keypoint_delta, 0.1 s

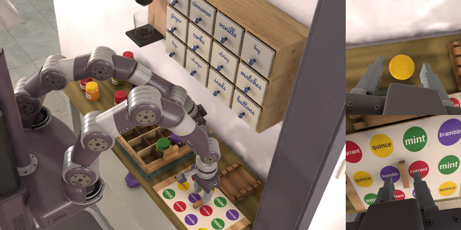R 154 1298 960, 0 100 1, 59 1 -81, 36. L 174 1268 1238, 53 83 16, 29 0 -96, 66. Base. Camera 1357, 3 70 72, 100 -4 0

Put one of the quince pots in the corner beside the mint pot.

R500500500 L500518500501500499501500499 B500500500
